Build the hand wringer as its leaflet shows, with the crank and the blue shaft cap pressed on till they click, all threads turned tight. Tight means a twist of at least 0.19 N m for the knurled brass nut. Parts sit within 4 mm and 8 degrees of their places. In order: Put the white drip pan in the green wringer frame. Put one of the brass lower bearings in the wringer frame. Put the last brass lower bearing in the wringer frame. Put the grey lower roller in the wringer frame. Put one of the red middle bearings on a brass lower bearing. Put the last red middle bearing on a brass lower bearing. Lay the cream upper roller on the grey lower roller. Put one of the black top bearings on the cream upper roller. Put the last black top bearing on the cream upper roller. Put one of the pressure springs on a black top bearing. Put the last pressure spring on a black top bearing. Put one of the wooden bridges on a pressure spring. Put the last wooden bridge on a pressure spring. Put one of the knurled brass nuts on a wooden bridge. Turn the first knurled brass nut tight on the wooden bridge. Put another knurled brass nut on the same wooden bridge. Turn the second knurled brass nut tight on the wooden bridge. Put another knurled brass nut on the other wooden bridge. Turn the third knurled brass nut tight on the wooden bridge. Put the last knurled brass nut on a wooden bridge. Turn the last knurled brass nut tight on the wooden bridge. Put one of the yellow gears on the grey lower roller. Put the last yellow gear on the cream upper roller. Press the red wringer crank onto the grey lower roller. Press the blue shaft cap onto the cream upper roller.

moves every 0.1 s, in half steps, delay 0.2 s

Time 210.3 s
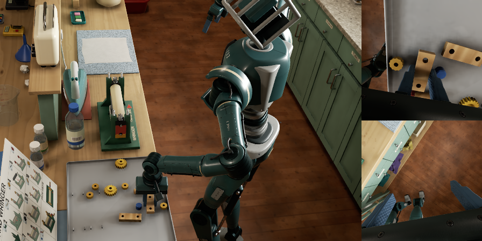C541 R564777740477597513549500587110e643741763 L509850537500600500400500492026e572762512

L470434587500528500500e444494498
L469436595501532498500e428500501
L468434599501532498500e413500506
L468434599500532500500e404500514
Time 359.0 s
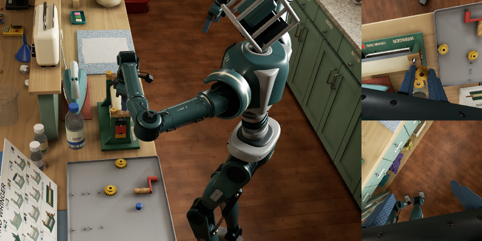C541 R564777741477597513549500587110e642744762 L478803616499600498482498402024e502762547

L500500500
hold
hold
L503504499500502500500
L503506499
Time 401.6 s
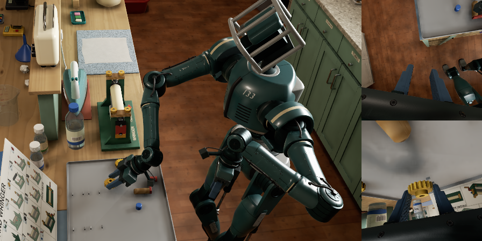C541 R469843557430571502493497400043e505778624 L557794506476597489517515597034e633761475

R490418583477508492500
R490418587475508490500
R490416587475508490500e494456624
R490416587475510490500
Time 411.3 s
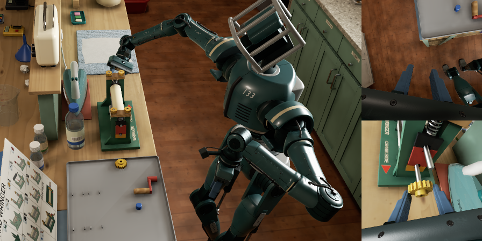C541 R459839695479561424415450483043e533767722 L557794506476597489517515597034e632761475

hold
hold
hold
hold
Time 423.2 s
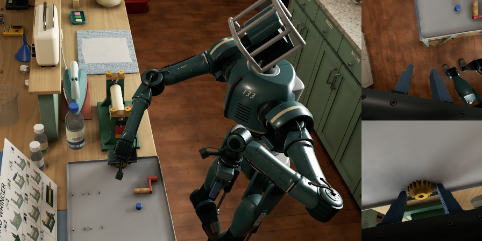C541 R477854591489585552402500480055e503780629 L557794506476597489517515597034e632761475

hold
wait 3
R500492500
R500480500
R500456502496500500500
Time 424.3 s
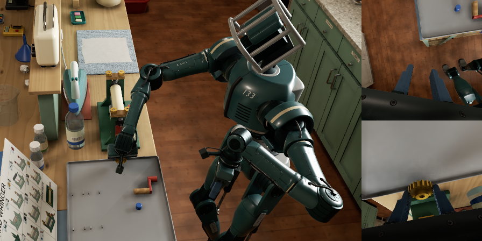C541 R477845592489586550402500479043e501775634 L557794506476597489517515597034e632761475

R495388530472494495500
R493386531472494497500
R493386531472494497500
R490392537470494497500
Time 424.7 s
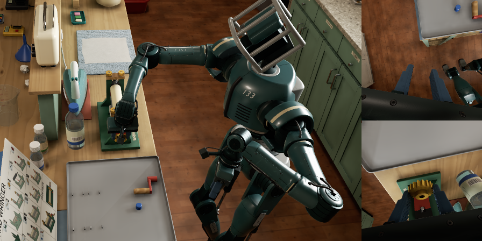C541 R475822598489594532403497475043e496762653 L557794506476597489517515597034e632761475

R490404547470492497500e517466592
R487432569470492499500
R484460587470494499500
R480482603470494499500
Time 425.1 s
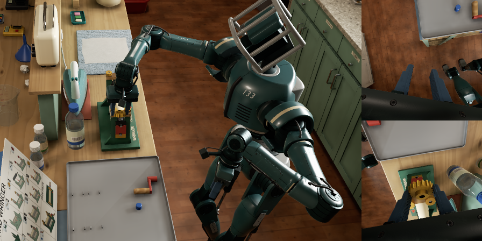C541 R474799606489599510404493472043e498753672 L557794506476597489517515597034e633761475

R480494611470494501500
R479500613472494501500
R479498615472494501500
R479498615472492501500
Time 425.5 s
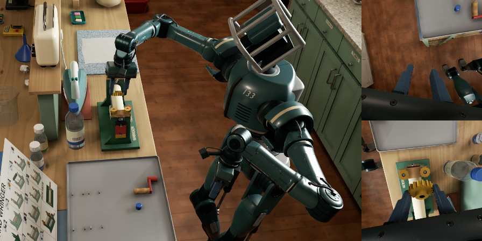C541 R470793627489599487406486469043e509756699 L557794506476597489517515597034e633761475

R479498617472492501500
R479498615472494503500
R479496615472494503500
R479496617472494503500
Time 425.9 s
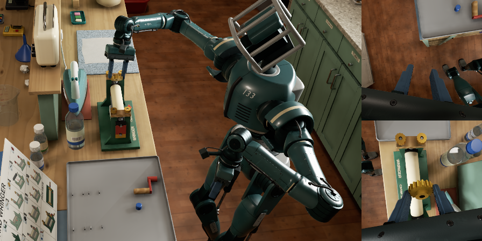C541 R466793652490593465408478468043e527760718 L557794506476597489517515597034e633761475

R479498615472494503500
R479500613472494503500
R482506607471494505500
R484526587471494505500
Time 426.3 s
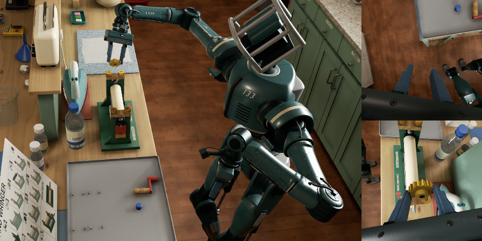C541 R461792677490583445410469470043e538761725 L557794506476597489517515597034e633761475

R488554561471494505500
R493584529471494505500
R497606510471496505500
R500610500473496506500
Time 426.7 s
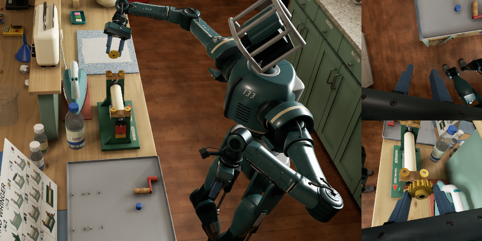C541 R458798696491568427412460474043e537762725 L557794506476597489517515597034e633761475

R500604496475496506500e455536468
R498578496482498504500
R498546498488498503500
R502524498
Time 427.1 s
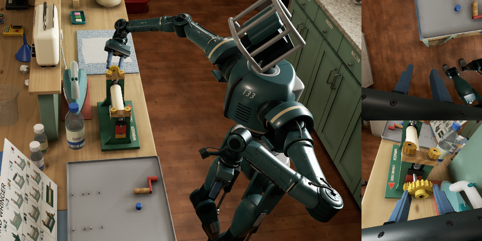C541 R458821697491551414414452480043e530768720 L557794506476597489517515597034e632761475

R500508498
hold
hold
hold
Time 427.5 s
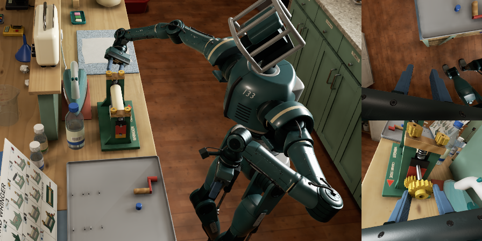C541 R458827696492546412415450482043e525773716 L557794506476597489517515597034e632761475

hold
R500498498
R501498494
R501500492498502500500
R501500490
R503500490
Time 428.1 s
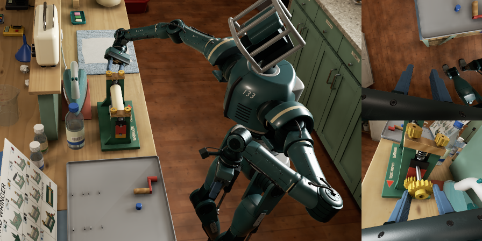C541 R458827695491546412415450482043e526772716 L557794506476597489517515597034e632761475

hold
R500500498
hold
hold
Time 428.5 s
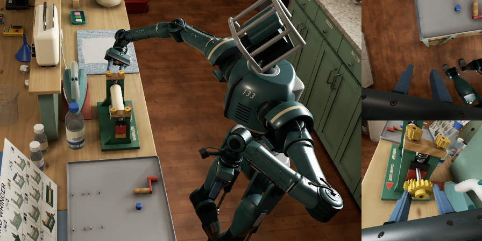C541 R459827694491545411415450483043e527771717 L557794506476597489517515597034e632761475

hold
hold
hold
R502500498
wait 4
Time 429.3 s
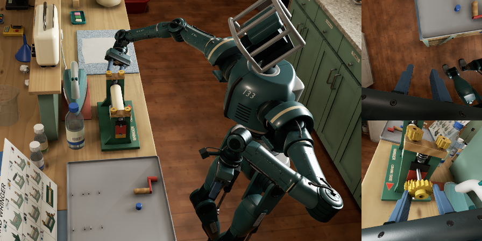C541 R459827693491545411415450483043e527771718 L557794506476597489517515597034e632761475

R500500496
R501500490
R501500488
R503500488
R503500490
R501500490
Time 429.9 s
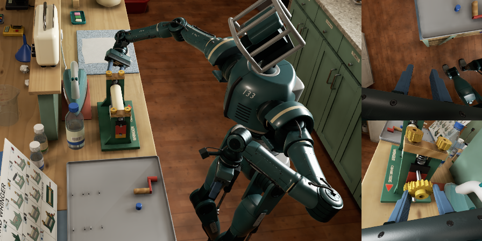C541 R459827692491545411415450483043e528771718 L557794506476597489517515597034e632761475

R501500488500500498500
R501500488
R503500490
R503500490
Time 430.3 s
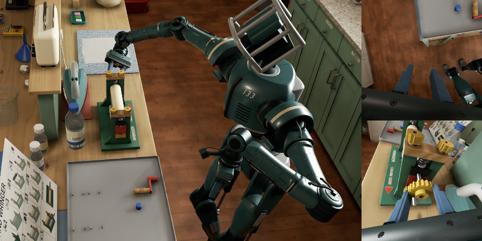C541 R459827689491545411415451483043e529770719 L557794506476597489517515597034e632761475

R501500488
R501500488
R503500490
R503500490
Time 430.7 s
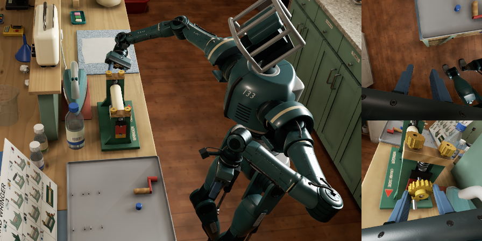C541 R460827687491545411414451483043e530769720 L557794506476597489517515597034e632761475

R501500488502500500500
R501500488
R501500488
R501500488
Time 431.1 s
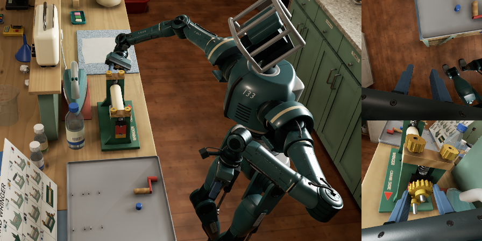C541 R460827685491546412414451483043e531768720 L557794506476597489517515597034e632761475

R501500490
R501500490
hold
R500500498500500500500
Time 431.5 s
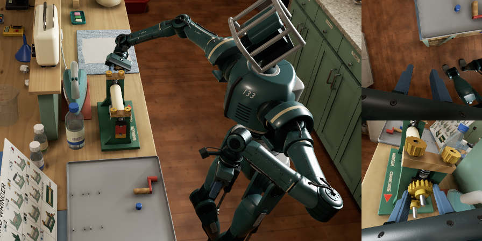C541 R461827683491546412414451483043e532768721 L557794506476597489517515597034e632761475

hold
hold
hold
hold
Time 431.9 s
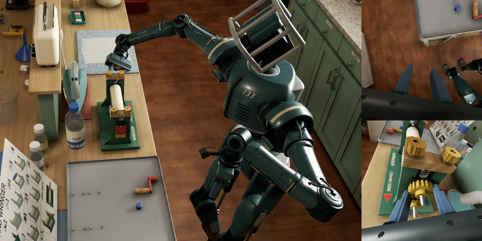C541 R461827683491546412414451483043e532768721 L557794506476597489517515597034e632761475

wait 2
R500500500
R500500502
R500500504
R498500504
hold
R500500502500500500510
R500500502500500500509
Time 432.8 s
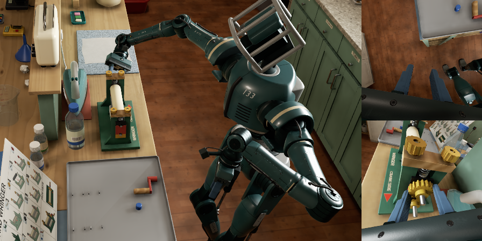C541 R461827684491546412414451483043e531768721 L557794506476597489517515597034e632761475

hold
hold
hold
R499496512
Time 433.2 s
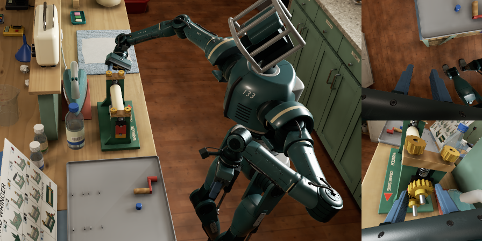C541 R460827684491546412414451483052e531768721 L557794506476597489517515597034e632761475

R500490526
R500476544501496506500
R501460552505492514500
R500436542511482529500
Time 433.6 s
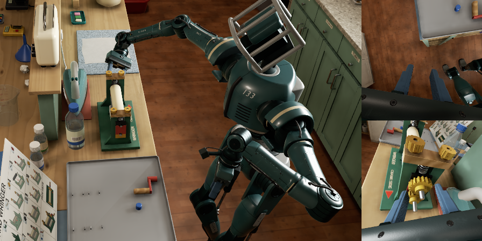C541 R460826688491546412415451482052e531768721 L557794506476597489517515597034e632761475

R502416526518472542500
R503402510521464552500
R504402498523460556485
R510420477525456557500
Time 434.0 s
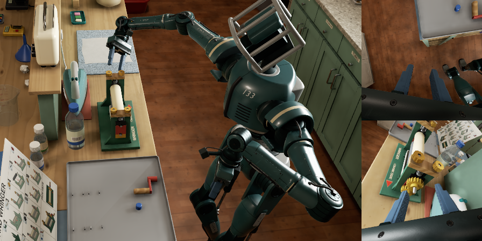C541 R460810696493553416434434464052e534765723 L557794506476597489517515597034e632761475

R518444454525452557500
R529470426523450554500
R537490409521448552500
R542500399521446552500
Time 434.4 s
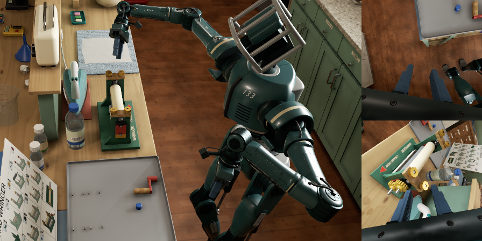C541 R463795689495565424482425436037e540761726 L557794506476597489517515597034e632761475

R542504397519444550500
R542502397520442546500
R542502397520440544500
R542502397520440542500
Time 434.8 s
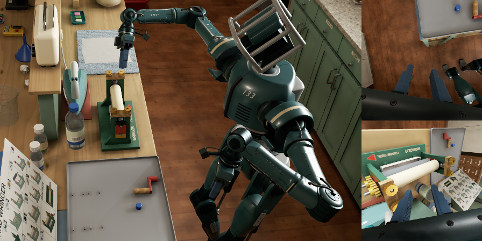C541 R472795668498575434538440430037e544760728 L557794506476597489517515597034e632761475

R542504397518438540500
R542502397517436538500
R542502397517434534500e435502460 Le500500498
R542502397517432532500
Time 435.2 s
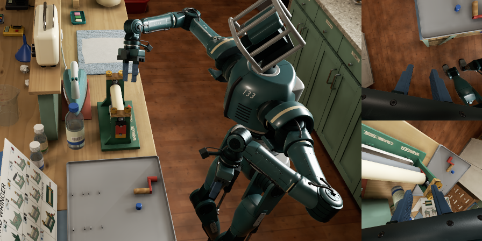C541 R481796645500584446581468451037e538761725 L557794506476597489517515597034e632761475

R542504397517432532500
R541512401515430530500
R539520407516430526500e425496423
R536540413514430521500e433496419
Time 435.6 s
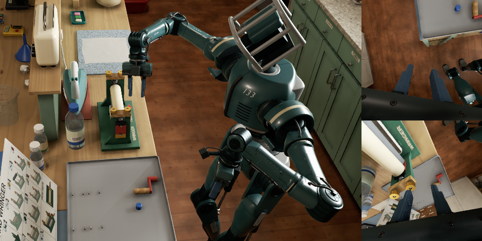C541 R490797623504591459600495497037e522762714 L557794506476597489517515597034e632761475

R534556419514428521500
R531570425512426519500
R531574427513426515500
R531576427513426513500
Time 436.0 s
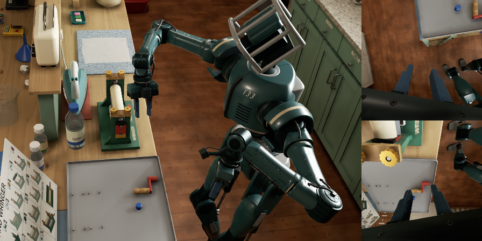C541 R497806605507596472586508550037e507763696 L557794506476597489517515597034e632762475

R531576425511424511500
R531576427509424507500
R531576427510426505500
R531572429508428503500e496524395
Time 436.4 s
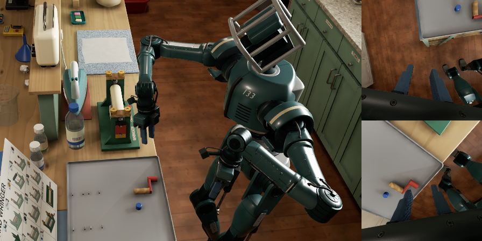C541 R504823589511599487545507589037e499769674 L557794506476597489517515597034e632762475

R528566434506432501500
R521548452504448500500
R513532469504466500500
R505514486502484500500
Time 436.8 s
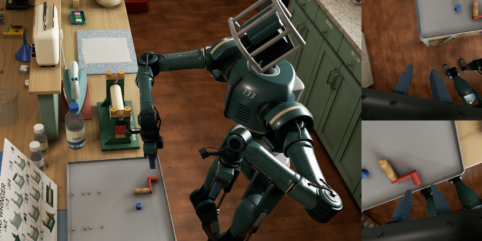C541 R510838574514599499494501600037e498775651 L557794506476597489517515597034e632762475

R503504494
hold
hold
R498506500
R498516502
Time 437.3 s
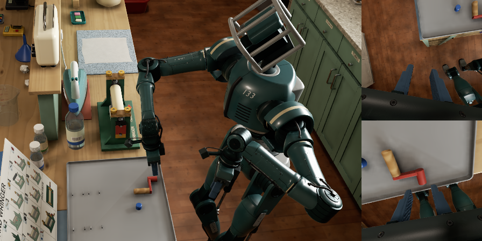C541 R511841571514599502483500599037e499777644 L557794506476597489517515597034e632762475

R500530502
R500540500
R500544500
R498542500
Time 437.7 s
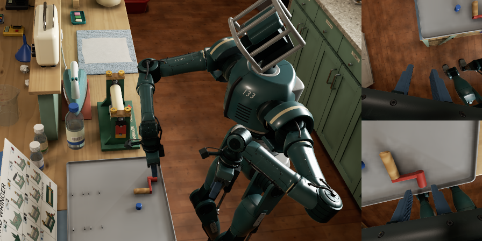C541 R511844571514599502483500599037e499778644 L557794506476597489517515597034e632762475

R500534500
R500526500
R500516500
R500510500
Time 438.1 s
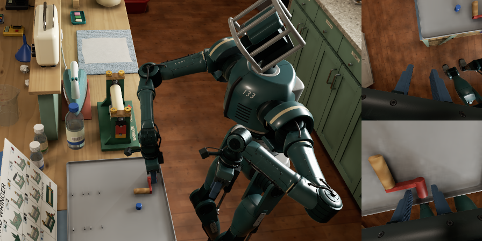C541 R511853571514599502483500599037e500782643 L557794506476597489517515597034e632762475

R500504500
hold
R500500500498502500472
hold
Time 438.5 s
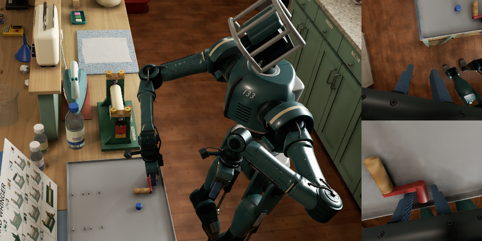C541 R511855571514599502483500599037e501784643 L557794506476597489517515597034e632762475

R500500500500500500500
hold
hold
hold
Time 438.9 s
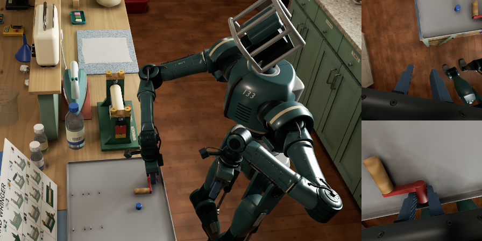C541 R511855571514599501484501599021e501784643 L557794506476597489517515597034e632762475

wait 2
R500492500
R500480502
R497460508500502500500
R492440517500506500500
R484424537500512500500
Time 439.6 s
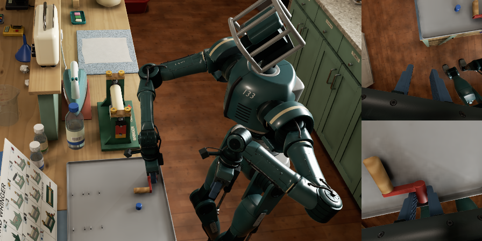C541 R511853571514599502484501599021e500783644 L557794506476597489517515597034e632762475

R477416556502518500500
R471416570502522502500
R469416577502526502500
R466416579500526500500
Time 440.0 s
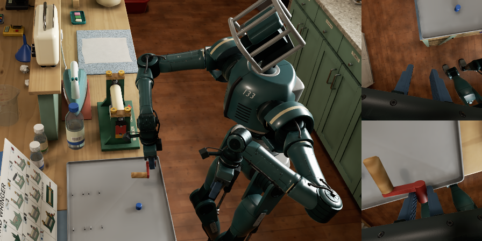C541 R508838579513599501492500600021e498775653 L557794506476597489517515597034e632762475

R466416579502526500500
R466416579502526500500
R466416581502528500500
R466422583500528500500
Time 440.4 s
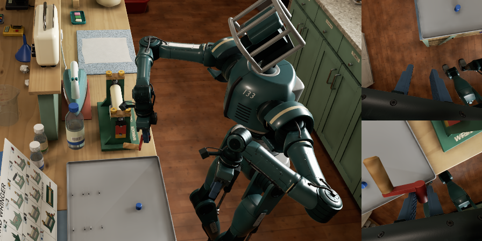C541 R501820596512599499512500599021e498766671 L557794506476597489517515597034e632762475

R464428587500526502500e531464575
R461446593502526502500
R459464599502526500500
R456484606500526500500
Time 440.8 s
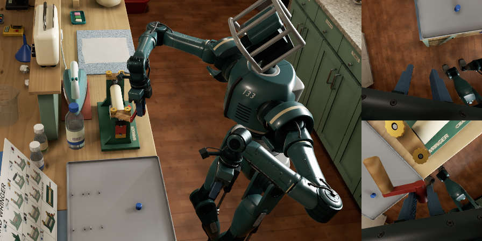C541 R494803614510599496532500595021e503759688 L557794506476597489517515597034e632762475

R453494610500528500500
R453500612500528500500
R453502610500526502500
R453502610502526502500
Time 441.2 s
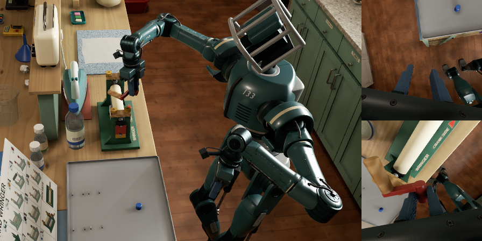C541 R484798636509599494550500587021e513758705 L557794506476597489517515597034e632762475

R453500612502526500500
R453498610500526500500
R453500610500526500500
R455500610500526500500
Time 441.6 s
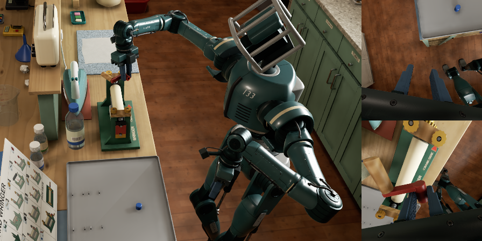C541 R474798661508599493566500575021e523760715 L557794506476597489517515597034e632762475

R455502610500526502500
R456510604500526502500
R461522593500528500500
R470550567500528500500
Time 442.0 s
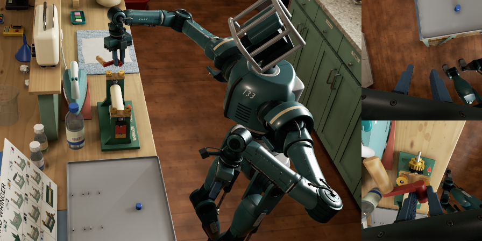C541 R465799685507599490580501560021e528760719 L557794506476597489517515597034e632762475

R480578542500528500500
R490602519500528500500
R496614504500526500500
R498614498498524500500e498510500
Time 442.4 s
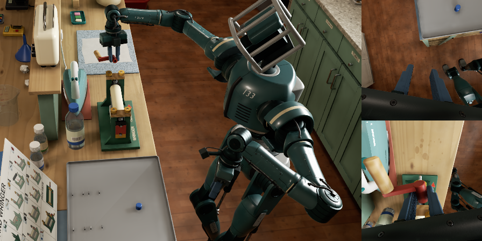C541 R458809700505599489591500543021e529762719 L557794506476597489517515597034e632762475

R498604496498522500500e494508497
R500578498498518500500
R500550498500512500500
R500524500500506500500
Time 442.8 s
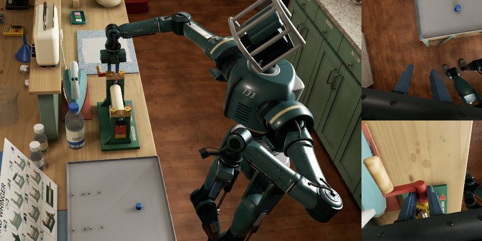C541 R458833701504599487597500525021e529764719 L557794506476597489517515597034e632762475

R500508500
hold
hold
R500498496
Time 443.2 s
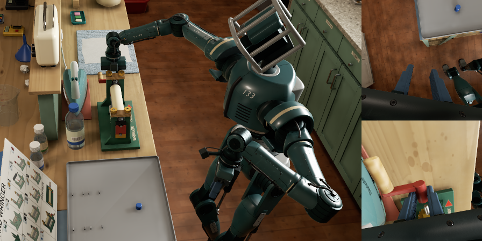C541 R458840700503599486598500520021e528766718 L557794506476597489517515597034e632762475

R501498494
R501498490502502502500
R501498488
R503498490
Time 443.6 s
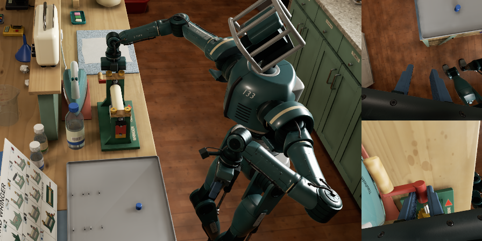C541 R458840700503599486598500520021e528766719 L557794506476597489517515597034e632762475

R503498494
hold
hold
R500500500
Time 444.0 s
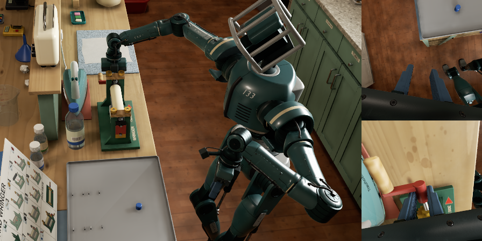C541 R459839698502599487598501519021e529765719 L557794506476597489517515597034e632762475

R500500496
R501500492
R503500490
R503500490
R503500490
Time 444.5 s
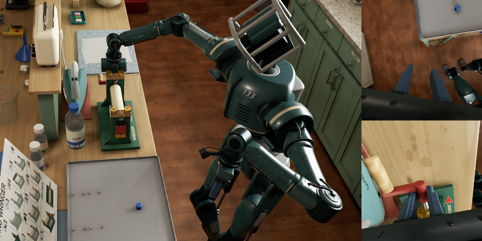C541 R459839697502599487598501519021e528765719 L557794506476597489517515597034e632762475

R501500490
R501500490
R501500488
R503500488
